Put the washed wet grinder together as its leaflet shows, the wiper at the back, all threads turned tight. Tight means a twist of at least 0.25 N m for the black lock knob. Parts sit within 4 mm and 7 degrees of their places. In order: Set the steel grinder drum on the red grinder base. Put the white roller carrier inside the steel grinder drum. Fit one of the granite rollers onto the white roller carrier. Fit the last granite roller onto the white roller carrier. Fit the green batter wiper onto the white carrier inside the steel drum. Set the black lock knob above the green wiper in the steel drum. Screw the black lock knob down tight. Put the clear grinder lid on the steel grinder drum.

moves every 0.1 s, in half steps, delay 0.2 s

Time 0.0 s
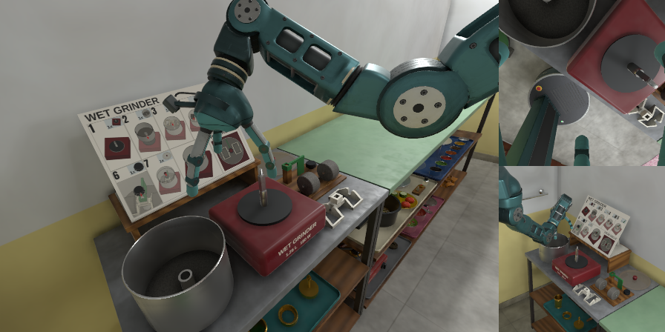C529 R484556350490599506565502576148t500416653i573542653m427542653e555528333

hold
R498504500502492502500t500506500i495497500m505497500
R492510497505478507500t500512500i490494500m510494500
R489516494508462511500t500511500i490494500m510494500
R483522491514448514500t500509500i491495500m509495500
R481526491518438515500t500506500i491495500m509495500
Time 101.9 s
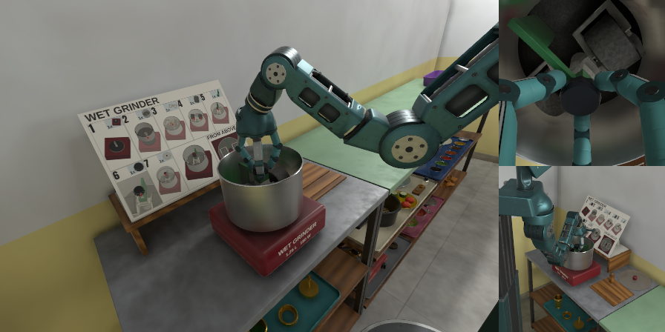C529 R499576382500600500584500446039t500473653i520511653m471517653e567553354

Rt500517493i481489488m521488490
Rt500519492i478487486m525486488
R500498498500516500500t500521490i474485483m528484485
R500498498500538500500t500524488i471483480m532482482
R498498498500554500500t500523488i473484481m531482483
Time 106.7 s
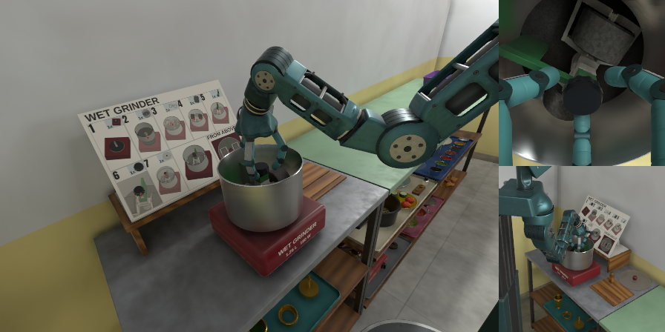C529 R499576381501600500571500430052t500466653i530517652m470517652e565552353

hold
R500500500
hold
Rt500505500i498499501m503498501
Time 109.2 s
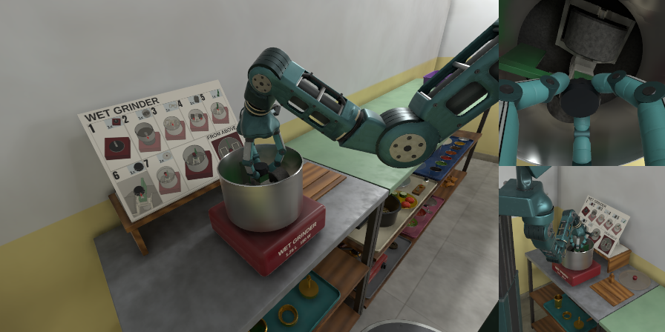C529 R500576381500600499536499407033t500477651i517510651m473516652e562550351

R491496503500560500500
R491496505502546500500
R491496507502532502500
R491496507502526502500
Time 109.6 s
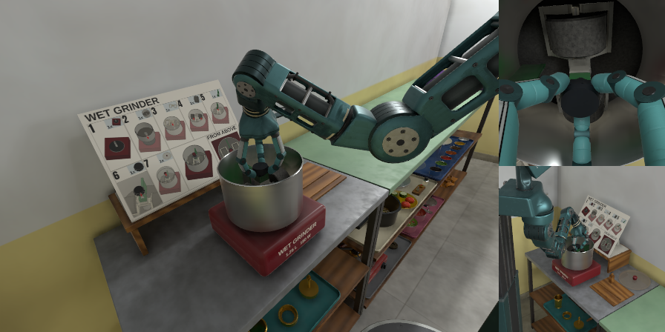C529 R500576381501600499499499400033t500477651i517510651m473516652e557546351

R491496507500526500500
R491496507502526500500
R498502502500496500500i464480471m541475471
R497502504i464480471m541475471
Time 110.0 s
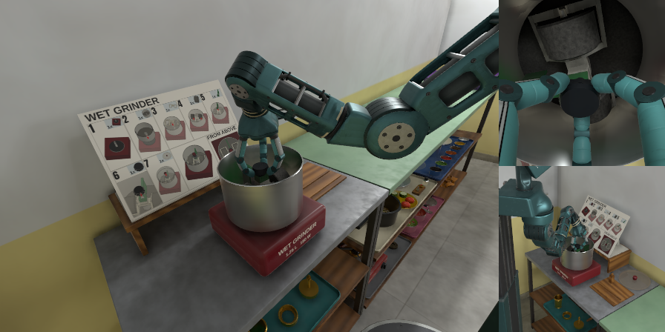C529 R500576380501600499484500401033t500477651i517510651m473516652e556544351

Ri465480471m541475471
Rm541475471
Rm541474471
R495502503500504500500i465481471m541474471
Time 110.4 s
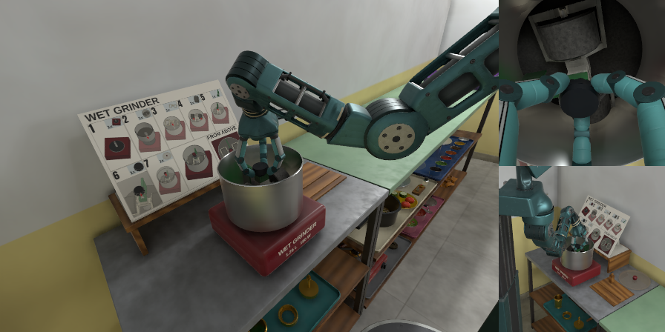C529 R501576381501600500489500401033t500477651i517510651m473516652e557546351

R495502503500514500500i465481471m541474471
R495502503500522500500i465481471m541474471
R495502503500520500500i465481472m541474471
Ri465481472m540474471
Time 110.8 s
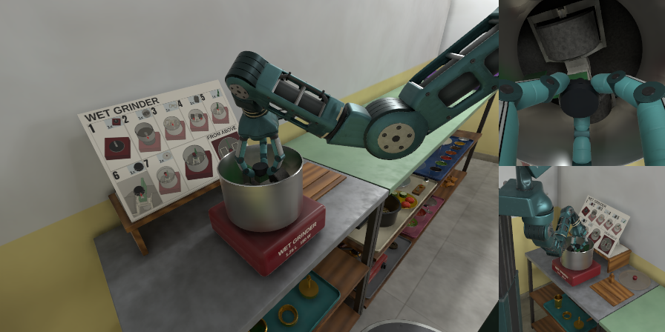C529 R501576380500600500483500401032t500477651i517510651m473516652e556545351

Rt499532481i465481472m540474471
Rt499532481i465481472m540474471
Rt499525487i472485481m532479481
R495500505t500509497i490494495m512492496
Rt500499500i501500500m500500501
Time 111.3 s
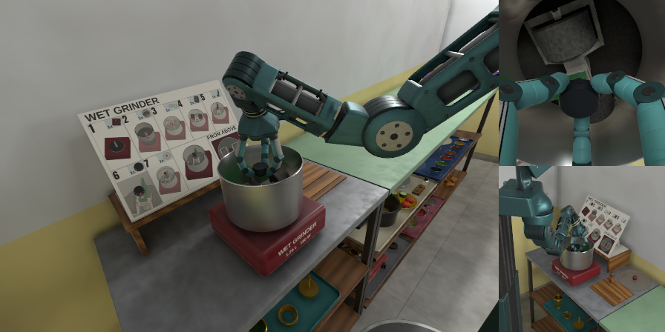C529 R501576380500600499479500402033t500477651i517510651m472516652e556544351

Rt500499500m499500500
R495500503t500498500i501500500m499500500
Rt500498499i500500499m499501499
Rt500494500i505503499m496502499
Rt500492501i511506500m494503500
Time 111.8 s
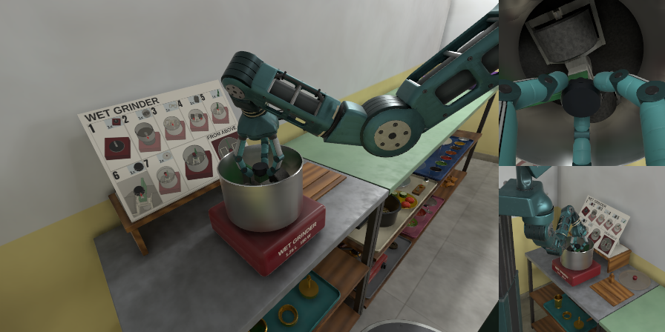C529 R500576381501600499477500403039t500475652i520512652m470517653e555544351

R500500500t500493501i512507500m496502500
Rt500495501i507504501m499500501
R502490500t500499500i501500500m503498500
R504470503502498500500m504498500
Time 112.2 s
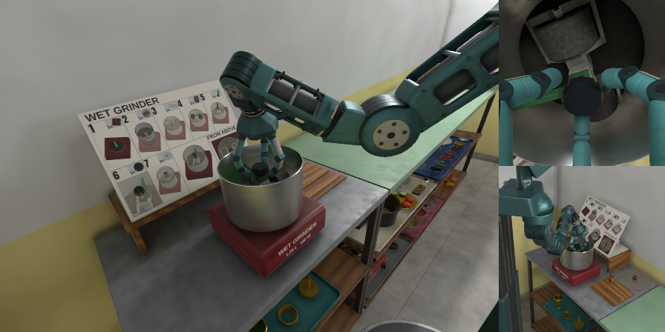C529 R500576381500600500477500403056t500467652i531518652m466520652e555544351

R505454509507492505500i498499500m504498500
R509450518514484512500
R516454529519480517500
R520458540523480522500
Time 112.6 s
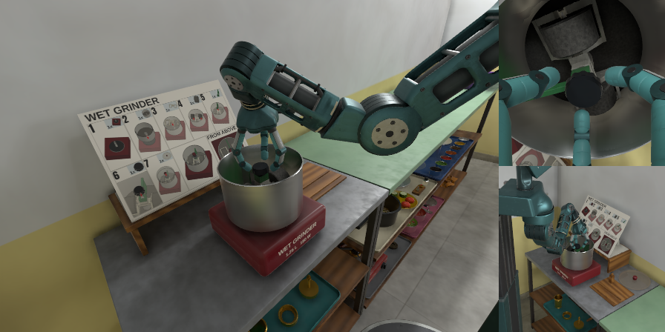C529 R500570382498600503480502402053t500466652i530517652m470518653e556544351

R520466554524482524500
R520476566526484525500
R518486576528486525500
R517494584528486527500
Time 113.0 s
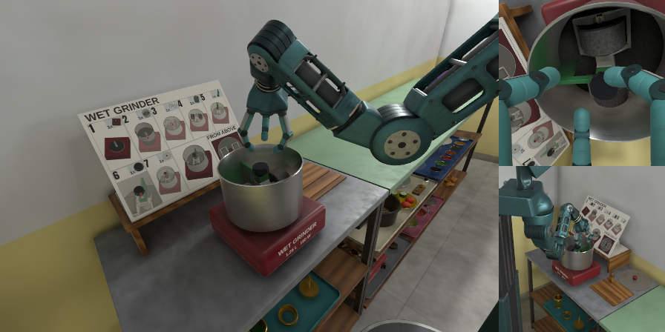C529 R503562392481597517492516402052t500466652i530517652m470517653e564551352

R517502592528486525500
R518508600531486521500
R517518604532486517500
R513526607529486509500
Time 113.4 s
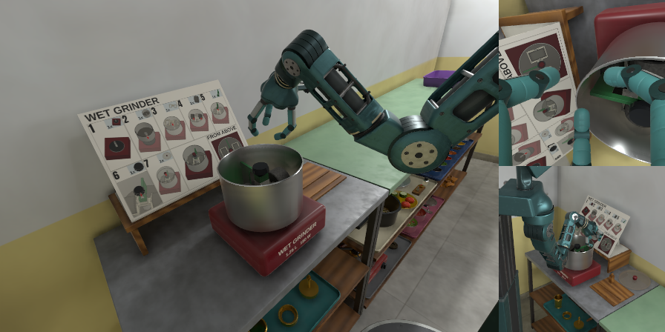C529 R506560410462587533498535406052t500466652i530517652m470517653e577559355

R510534609524486500500
R508538611519488493500
R506540610514488486500
R504540610511488480500
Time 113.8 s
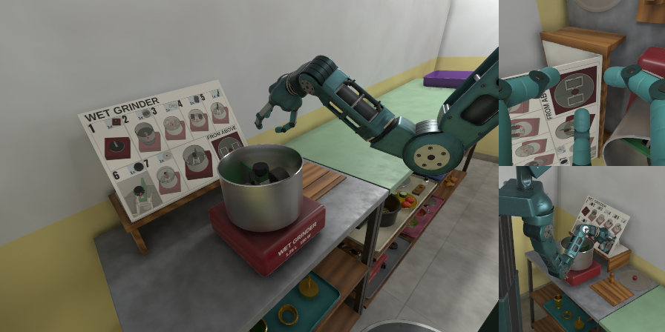C529 R509566432455578544505551414052t500466652i530517652m470517653e584561360

R504538610508488473500
R504540610505490470500
R505538606501490470500
R504536600501490472500
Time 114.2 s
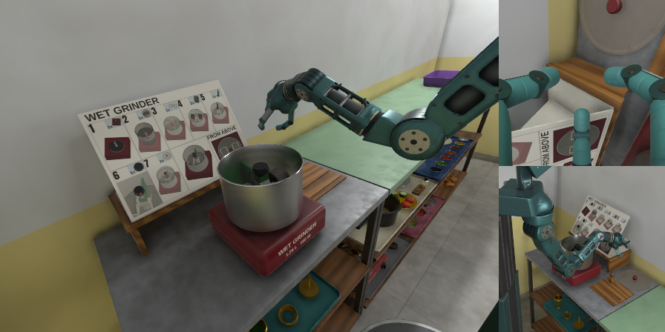C529 R510574455463581546521555419052t500466652i530517652m470517653e580554372

R502528584500490476500
R502520561499492480500
R502512537498496488500
hold
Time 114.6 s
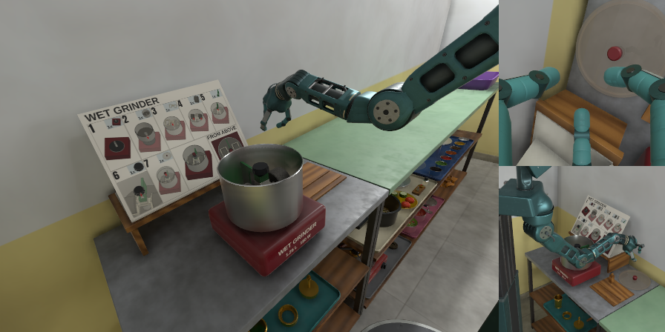C529 R511581474476586544536550421052t500466652i530517652m470517653e574542386

R500502502500500498500
hold
hold
R500502500
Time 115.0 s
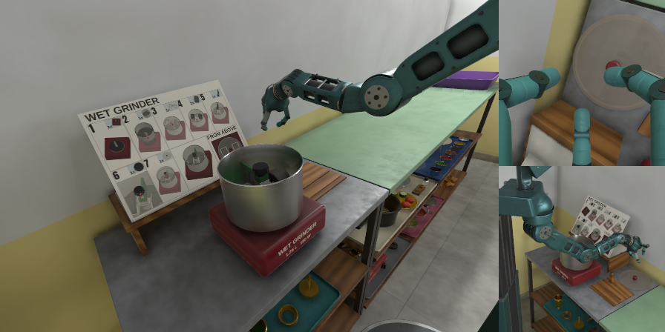C529 R512582477479588543539548422052t500466652i530517652m470517653e573540388

R500512500e500514500
R500528500e500530500
R500544500e500544500
R500554500e500548500
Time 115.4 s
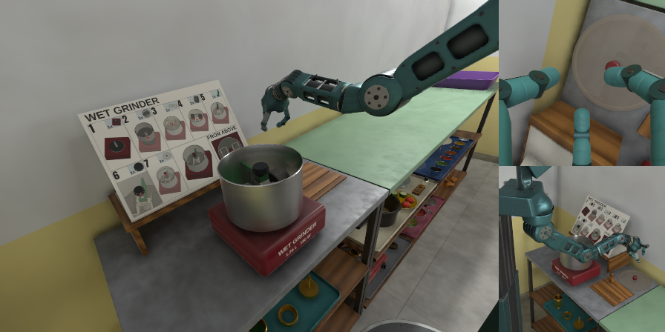C529 R511584477479588543539548422052t500466652i530517652m470517653e573543388

R500556500e500548500
R500552500e500546500
R500546500e500546500
R500544500e500546500
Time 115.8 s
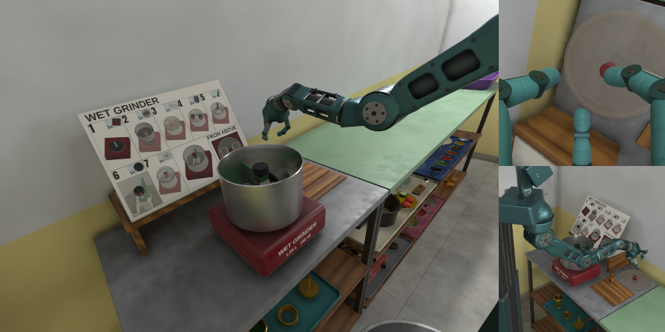C529 R511594477479588543539548421052t500466652i530517652m470517653e573552388

R500544500e500546500
R500546500e500546500
R500548500e500546500
R500542500e500546500
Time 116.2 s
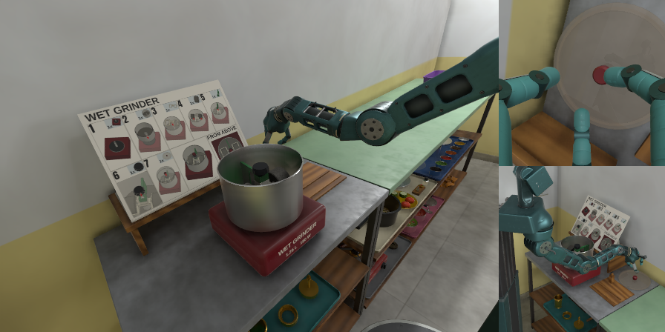C529 R511604477479588543539548421052t500466652i530517652m470517653e573562388

R500530500e500546500
R502514500
hold
hold
